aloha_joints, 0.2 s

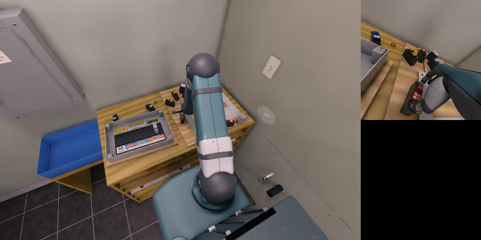R joints 16 50 115 -22 12, 577 -129 68, 6 12 -99, 90 -44 0, 26, tips 12 18 124, 16 74 125, 7 45 63. Torso joints 748. Base. Head -24 54. Camera 5 143 870, 54 -24 -81, -41 -91 0
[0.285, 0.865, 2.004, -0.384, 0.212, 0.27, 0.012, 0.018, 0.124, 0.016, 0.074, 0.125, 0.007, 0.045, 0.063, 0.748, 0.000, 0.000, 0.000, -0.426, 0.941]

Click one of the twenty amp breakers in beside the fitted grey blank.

[0.289, 0.867, 2.012, -0.396, 0.248, 0.13, 0.011, 0.019, 0.124, 0.016, 0.073, 0.125, 0.007, 0.044, 0.063, 0.747, 0.000, 0.000, 0.000, -0.425, 0.940]
